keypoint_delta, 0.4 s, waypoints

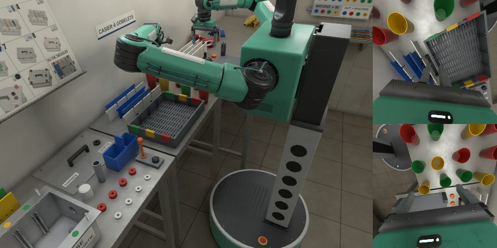R 78 510 1362, 0 100 0, -90 1 43, 110. L -165 576 1143, 1 100 -1, 48 -1 -88, 22. Base. Camera 1618, -2 61 79, 100 4 0

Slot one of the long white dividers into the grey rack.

R500500500 L440560470514500514486500488 B500500500
